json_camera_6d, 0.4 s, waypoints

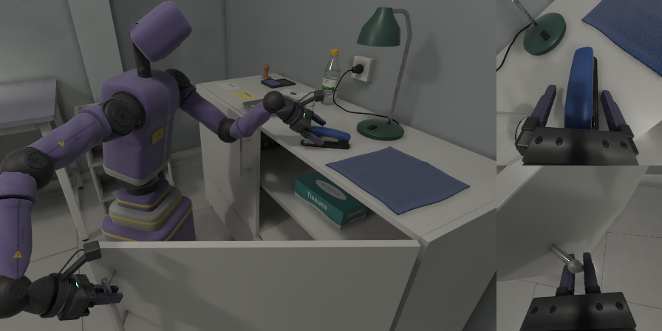R -266 253 605, 57 31 76, 67 37 -65, 12. L 221 -104 942, 83 44 35, -20 82 -54, 68. Camera 679, 0 -87 -50
{"right": {"position": [-0.266, 0.253, 0.605], "rotation": [0.483, -0.876, -0.002, 0.668, 0.370, -0.646], "gripper": 0.012}, "left": {"position": [0.221, -0.104, 0.942], "rotation": [0.519, -0.379, -0.767, -0.202, 0.817, -0.540], "gripper": 0.068}}

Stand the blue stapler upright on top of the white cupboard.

{"right": {"position": [-0.264, 0.245, 0.620], "rotation": [0.453, -0.891, 0.026, 0.714, 0.346, -0.609], "gripper": 0.000}, "left": {"position": [0.196, -0.161, 0.883], "rotation": [0.526, -0.385, -0.758, -0.193, 0.814, -0.547], "gripper": 0.068}}
